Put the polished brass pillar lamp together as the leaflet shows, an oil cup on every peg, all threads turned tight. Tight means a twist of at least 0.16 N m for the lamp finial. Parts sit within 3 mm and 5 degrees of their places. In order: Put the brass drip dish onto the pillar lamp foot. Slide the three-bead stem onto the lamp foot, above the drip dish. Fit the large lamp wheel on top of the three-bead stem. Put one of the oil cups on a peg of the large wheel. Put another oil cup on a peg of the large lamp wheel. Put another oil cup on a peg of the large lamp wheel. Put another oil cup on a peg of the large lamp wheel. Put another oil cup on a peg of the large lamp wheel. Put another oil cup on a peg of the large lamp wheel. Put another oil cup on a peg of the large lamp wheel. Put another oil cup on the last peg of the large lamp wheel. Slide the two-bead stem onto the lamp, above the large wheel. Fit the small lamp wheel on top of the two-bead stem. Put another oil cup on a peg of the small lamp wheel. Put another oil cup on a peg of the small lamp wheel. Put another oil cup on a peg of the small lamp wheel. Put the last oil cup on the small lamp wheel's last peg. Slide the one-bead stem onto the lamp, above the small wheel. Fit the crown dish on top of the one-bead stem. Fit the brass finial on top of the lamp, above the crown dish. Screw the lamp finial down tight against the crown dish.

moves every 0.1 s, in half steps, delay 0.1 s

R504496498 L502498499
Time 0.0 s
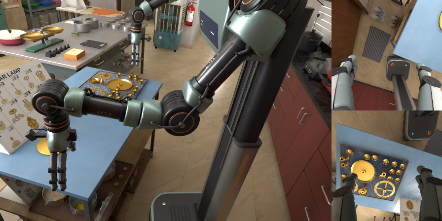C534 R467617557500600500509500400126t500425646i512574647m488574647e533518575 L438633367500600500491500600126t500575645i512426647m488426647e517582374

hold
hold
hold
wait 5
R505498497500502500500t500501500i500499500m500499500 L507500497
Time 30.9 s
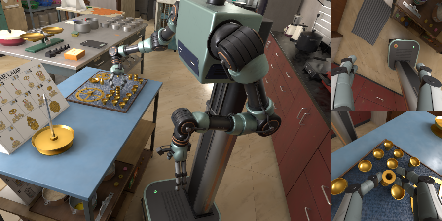C534 R441670561518571432412481456022t500484645i512527647m488520645e499595577 L524664396500600500474500596126t500575645i512426647m488426647e601611418

R498438492
R489430472500502500500
R476434446498506500500
R463440425498508500500
R455440410500508500500
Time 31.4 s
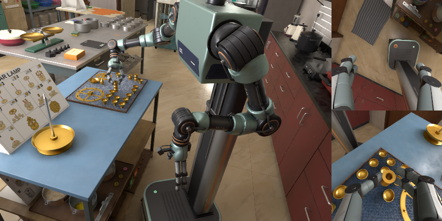C534 R437655553516571432411481459022t500484645i512527647m488520645e502589583 L524663396500600500474500596126t500575645i512426647m488426647e601611418

R451442405500510500500
R451442403498510500500
R451440405498510500500
R451440403500510502500
R451440403500510502500
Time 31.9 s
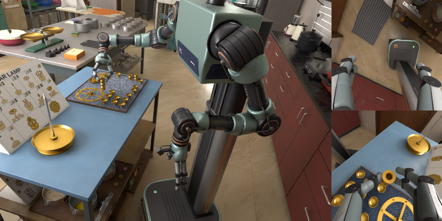C534 R423639527510571430408481467022t500484645i512527647m488520645e495595575 L524664396500600500474500596126t500575645i512426647m488426647e601611418

R454442408498510500500
R461448419498508500500
R470462439500506500500
R485478467
hold
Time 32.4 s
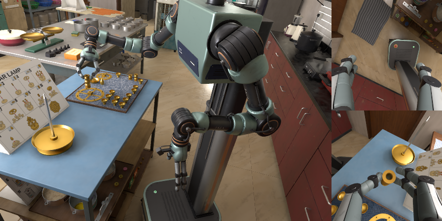C534 R411627506505571430405481474022t500484645i512527647m488520645e485602561 L524664396500600500474500596126t500575645i512426647m488426647e601611418

hold
hold
hold
hold
hold
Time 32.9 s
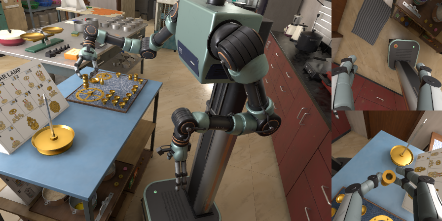C534 R411627506505571430405481474022t500484645i512527647m488520645e485602561 L524664396500600500474500596126t500575645i512426647m488426647e601611418

R504498499
R504498499
hold
hold
B501501505
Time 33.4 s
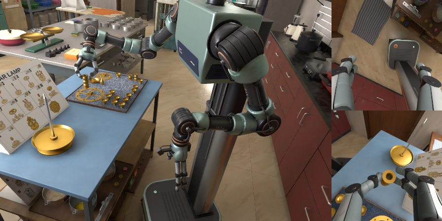C534 R412627506505571430405481474022t500484645i512527647m488520645e485602561 L524664396500600500474500596126t500575645i512426647m488426647e601611418

B502505519
B504510537
B505513548
B506513550
B505510541
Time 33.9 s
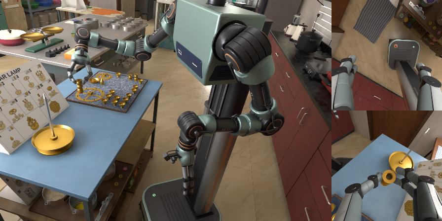C534 R407627484513571431409481463022t500484645i512527647m488520645e472602545 L532664388500600500463500593126t500575645i512426647m488426647e607611418

B502506524
hold
hold
hold
R500498498
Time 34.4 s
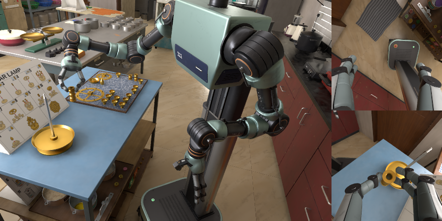C534 R407627473518571432412481457022t500484645i512527647m488520645e469602540 L537663385500600500457500590126t500575645i512426647m488426647e608611420

hold
hold
hold
hold
hold
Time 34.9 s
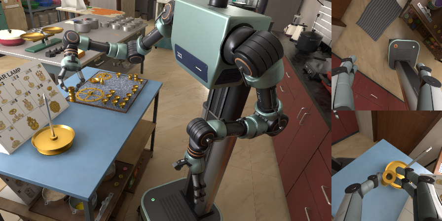C534 R406627472518571432412481457022t500484645i512527647m488520645e469602540 L537664384500600500457500590126t500575645i512426647m488426647e608611419

hold
R494472474500508500500
R484446447500516500500
R479428427500524502500
R476418415500528502500
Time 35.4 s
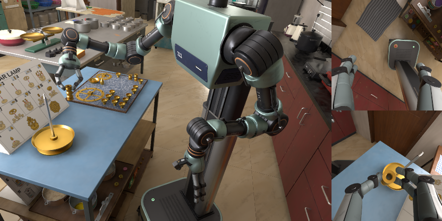C534 R404620465512571430408481465022t500484645i512527647m488520645e466603533 L537664385500600500457500590126t500575645i512426647m488426647e608611419

R474414414500528500500
R477422419500528500500
R482446435500522502500
R487474457498514502500
R495490478498508500500
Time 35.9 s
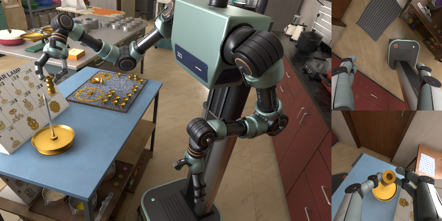C534 R396602444495571430403481487022t500484645i512527647m488520645e460603514 L537664384500600500457500590126t500575645i512426647m488426647e608611420

hold
hold
hold
hold
hold
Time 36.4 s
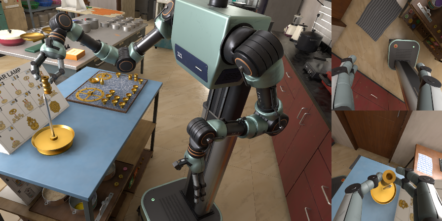C534 R396602443494571429402481490022t500484645i512527647m488520645e460603513 L537664384500600500457500590126t500575645i512426647m488426647e608611419

R488500507
R473504514
R475510512
R484514507
R494520504502500500500
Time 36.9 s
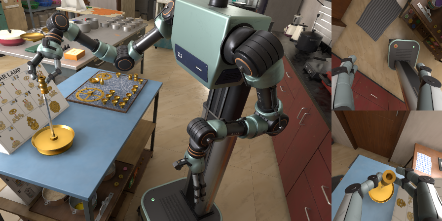C534 R391604445494571429402481489022t500484645i512527647m488520645e458602513 L537664384500600500457500590126t500575645i512426647m488426647e608611419

R500522502
R504524500
R504530500
R502548500
R502566500
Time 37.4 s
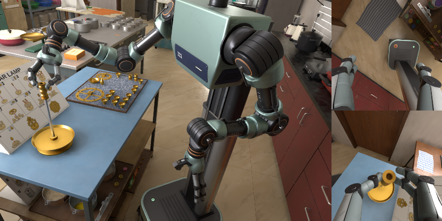C534 R390613445494571430402481489022t500484645i512527647m488520645e461604514 L537664384500600500457500590126t500575645i512426647m488426647e608611419

R502580500
R504584500
R504586500
R502586502
R502586502
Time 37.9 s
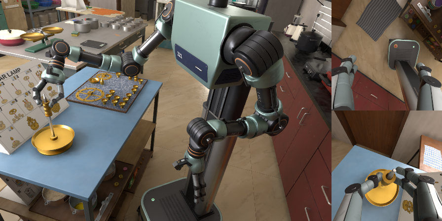C534 R390636445494571430402481489022t500484645i512527647m488520645e467610513 L537664384500600500457500590126t500575645i512426647m488426647e608611419

R502584500
R504576500
R504568500
R502544500
R502522502
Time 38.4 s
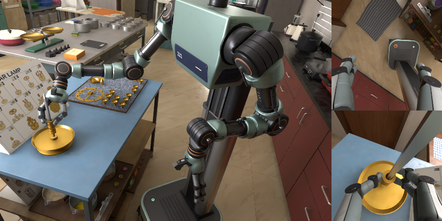C534 R390658445494571430402481489022t500484645i512527647m488520645e469611510 L537664384500600500457500590126t500575645i512426647m488426647e608611419

R502506502
hold
hold
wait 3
R502494502
hold
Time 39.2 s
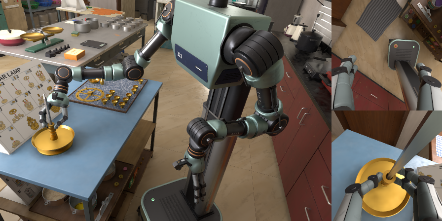C534 R390660445494571430402481489022t500484645i512527647m488520645e470612510 L537664384500600500457500590126t500575645i512426647m488426647e608611419

hold
hold
Rt500499500m500489496
R502492504t500499500m500499500
R499470518t500499500i500502500m500501500
R499450540t500499499i500503500m500503500
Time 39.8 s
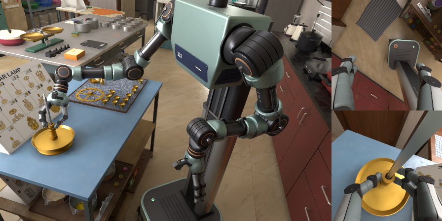C534 R390657446494571430402481489025t500482646i512528647m488521645e469611511 L537664384500600500457500590126t500575645i512426647m488426647e608611419

R501452568506510496500t500498499i500505500m500504500
R502468586511522489500t500490500i500505500m500506501
R503488578517534485500t500490501i500501500m500504501
R506500562521542485500i500498500m500503501
R508506556523546486500i500496500m500502501
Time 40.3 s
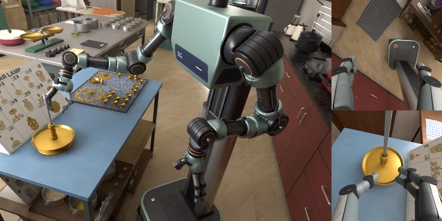C534 R390651466486580442401490511039t500472646i512532647m488526646e473611526 L537664385500600500457500590126t500575645i512426647m488426647e608611419

R508506562525550486500
R509506568525552488500
R511508573524556492500
R509508578522556499500
R510510584522558503500
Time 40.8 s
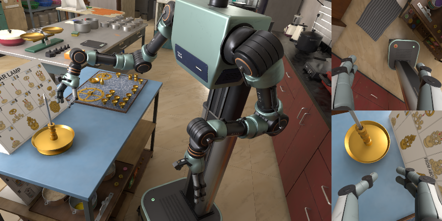C534 R391654486471592473418491557039t500471646i512529647m488527647e480611535 L537664384500600500457500590126t500575645i512426647m488426647e608611419

R512512589522560507500
R512514595521558513500
R511514602517556519500
R511514605514552523500
R513514607508544528500
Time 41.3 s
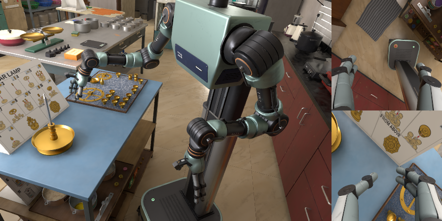C534 R393658514454588509461470587039t500471646i512529647m488527647e490609548 L537664384500600500457500590126t500575645i512426647m488426647e608611419

R513514603502536528500
R513514597498528526500
R510514594494520526500
R510512590489516523500
R510512586487512519500
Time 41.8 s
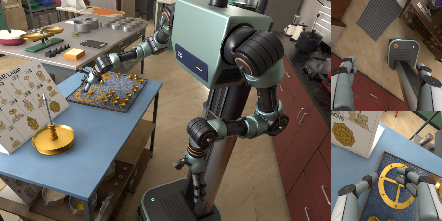C534 R396662544436574519493469595039t500471646i512529647m488527647e497592569 L537664385500600500457500590126t500575645i512426647m488426647e608611419

R507512576487508517500
R507516568485504513500
R505528546488502507500
R504540526494502502500
R503528508
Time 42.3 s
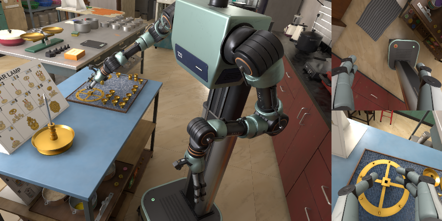C534 R397670558431571514498478598039t500471646i512529647m488527647e498584574 L537664385500600500457500590126t500575645i512426647m488426647e608611419

hold
R502498498
hold
R502500500t500504500i500496500m500496500
R506510502t500504499i500497500m500498500
R508520503t500511497i500492498m500492498
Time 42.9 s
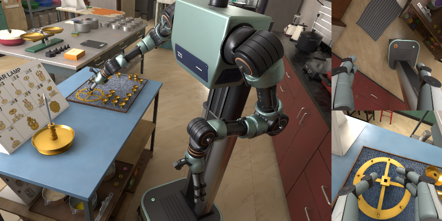C534 R397672558431571515498478598034t500474646i512526647m488525647e500587573 L537664385500600500457500590126t500575645i512426647m488426647e608611419

R506524504t500502500i500498500m500499500
R504522500t500507499i500495499m500495499
R502520498t500496501i500501501m500501501
R502516500
R502508498t500495501
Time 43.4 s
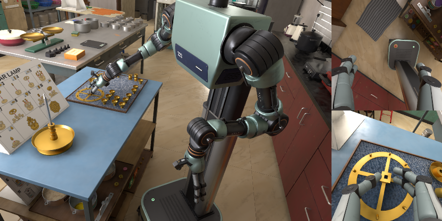C534 R398678558431571515498478598028t500477645i512523646m488522646e502593569 L537664385500600500457500590126t500575645i512426647m488426647e608611419

hold
Rm500501500
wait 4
R500498498
hold
R502498498
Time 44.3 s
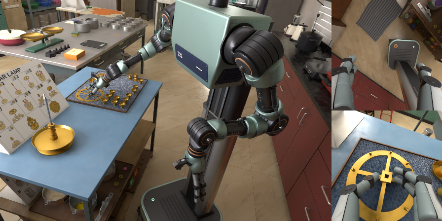C534 R398679558431571515498478598031t500475645i512523647m488524647e502594568 L537664385500600500457500590126t500575645i512426647m488426647e608611419

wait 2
Rt500507500m500490500
Rm500484495
Rt500506500m500484494
Rt500504500m500484494
Rt500506499m500484493
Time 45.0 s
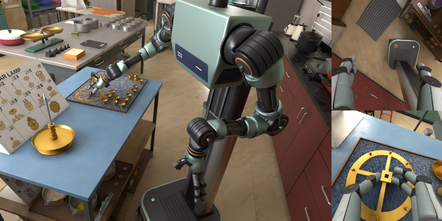C534 R398679558431571515498478597022t500480646i512523647m488514645e502594568 L537663385500600500457500590126t500575645i512426647m488426647e608611419

Rt500509498
Rt500511497
Rt500513496
Rt500515495
Rt500516494
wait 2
R500462498
R495424492
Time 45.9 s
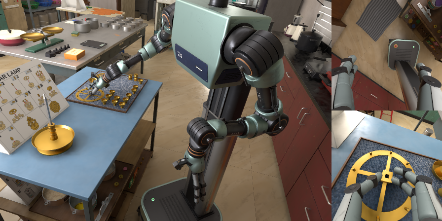C534 R398676558431571515498478598020t500482646i512523647m488516645e502591570 L537664385500600500457500590126t500575645i512426647m488426647e608611419

R478406467
R462402440
R453402425
R448402419
R448402415
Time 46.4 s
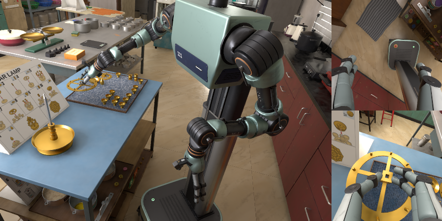C534 R387651543431571515498478598020t500482646i512523647m488516645e490580574 L537664384500600500457500590126t500575645i512426647m488426647e608611419

R454406415
R458408413500496502500
R462406404498488502500
R469414404500468500500
R478422405500448502500
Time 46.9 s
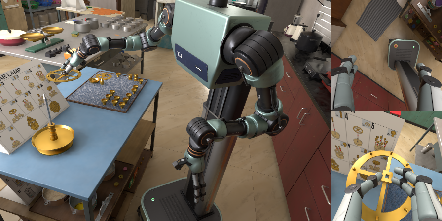C534 R376627518430571506486478597020t500482646i512523647m488516645e481594560 L537664384500600500457500590126t500575645i512426647m488426647e608611419

R488432411500440502500
R496440414500440502500
R504452416498444500500
R510460415498444500500
R516466415500444502500
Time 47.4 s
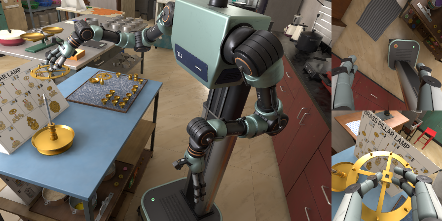C534 R374613493437571469438479576020t500483646i512523647m488516645e474593555 L537664385500600500457500590126t500575645i512426647m488426647e608611419

R522472414500444502500
R530478414500444500500
R536482409500442500500
R540486403498440500500
R542492405500440500500
